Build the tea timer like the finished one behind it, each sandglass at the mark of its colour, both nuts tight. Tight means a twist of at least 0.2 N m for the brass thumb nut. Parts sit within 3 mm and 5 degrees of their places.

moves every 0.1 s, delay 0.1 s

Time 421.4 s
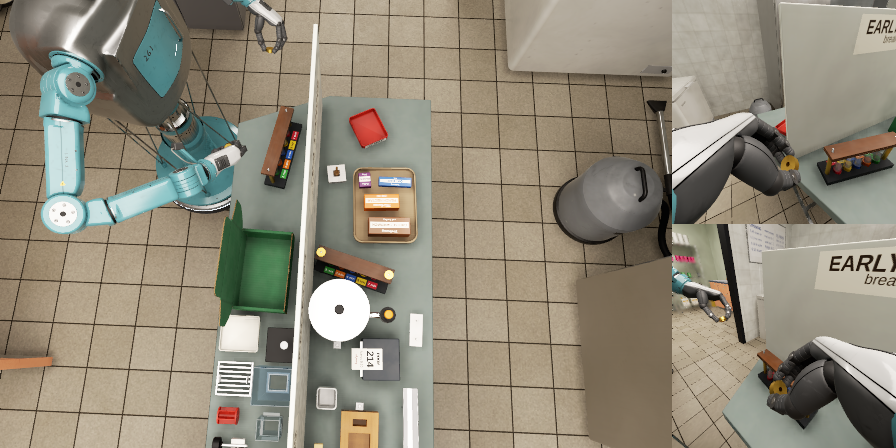C576 R419816387485578560596497527018t515529624i523561625m506564625e339764322 L447817469493581442401499511018t515471624i523438625m506437625e411762572

R509504498496484493500 L509508465516491500500
R510504497496483492500 L510509463517491500500t500486496m500507497e544511435
R510504498497484492500 L510509463517491501500e538507430
R509504499496484492500i499496499 L509509463517491501500e530505428
R509503498496484492500t501512497m500494498 L509510462517491500500e521504427
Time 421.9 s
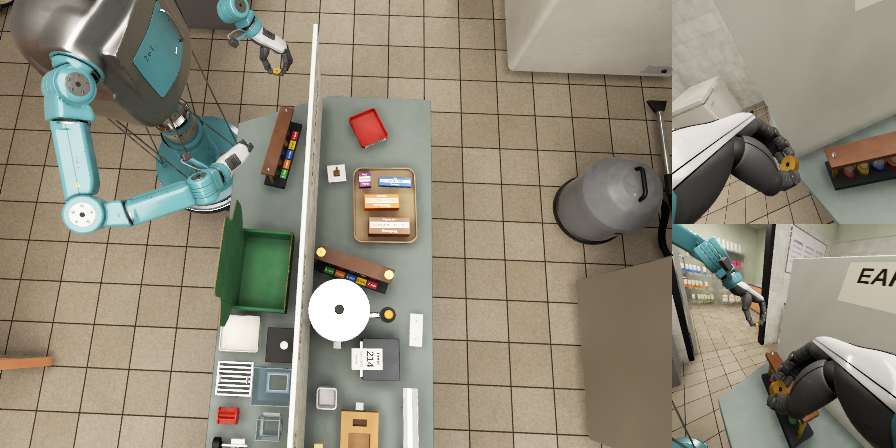C576 R424818386481584551584487553018t515529624i523561625m506564625e346772324 L452822452498594467400496494018t514470624i523438625m506437625e432769543

R509504498496483492500t501510498m500495498 L509510462517491500500e514502426
R509504498496483492500t501511497 L509510463517491500500
R509504499496484492500t500510498 L507510468515492500500
R509503498496484492500 L506509474512494500500
R509504499496484492500 L504508482508496500500
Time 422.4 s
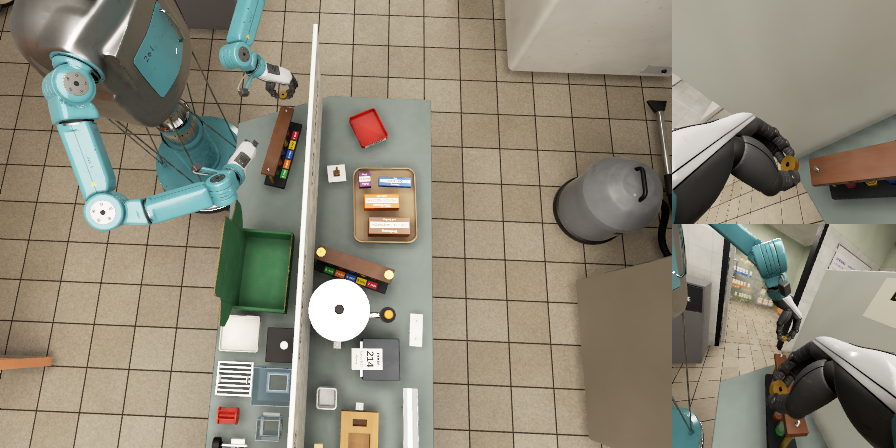C576 R429820384480590538562481576018t515529624i523561625m506564625e356777328 L456827435501600496402500478018t514470624i523438625m506436625e438770507

R509504499496484492500 L502507490504498500500
R509504499496483492500 L501506496
R509504498496483492500 L501504499
R508504498496484493500 L500502500
R508504498496484493500
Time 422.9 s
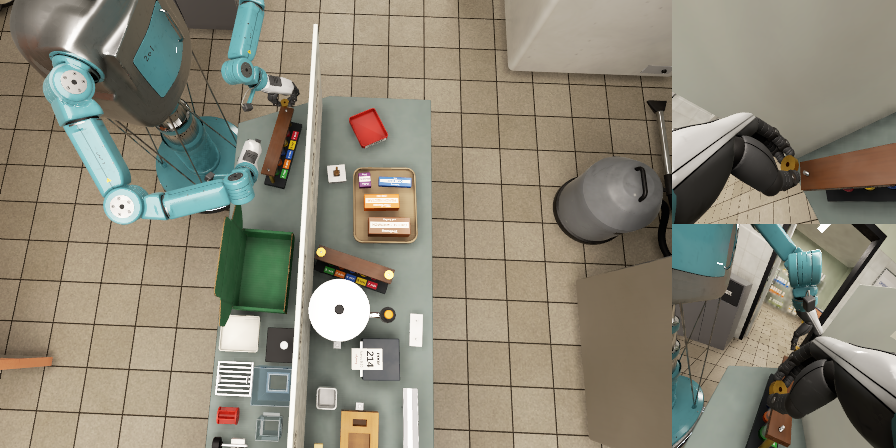C576 R434822383484595526533480592018t515529625i523561625m506564625e366780333 L457830431501600501403501476018t514470624i523438625m506436625e436772497

R509504498496484492500
R509504498496484492500
R509504498496483492500
R508504498496483492500
R508504498496484492500e515494508
